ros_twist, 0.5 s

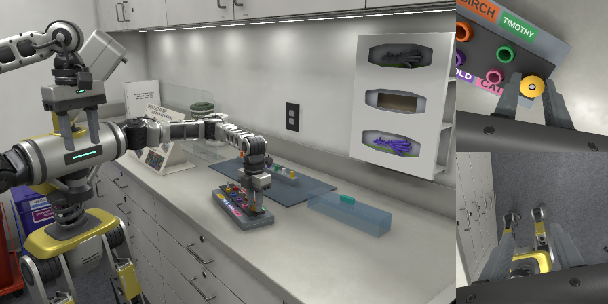R 369 -135 406, 0 0 -100, 0 -100 0, 47. L 444 377 68, 0 0 -100, 97 -23 0, 28. Base. Camera 1080 -510 610, -61 73 -31, 77 63 -4

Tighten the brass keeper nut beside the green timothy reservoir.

right_twist: {linear: {x: 0.000, y: 0.000, z: 0.000}, angular: {x: 0.00, y: 0.00, z: 0.00}}
right_gripper: {position: 0.047}
left_twist: {linear: {x: 0.000, y: -0.001, z: -0.001}, angular: {x: 0.00, y: 0.00, z: -1.95}}
left_gripper: {position: 0.000}
cmd_vel: {linear: {x: 0.000, y: 0.000}, angular: {z: 0.000}}
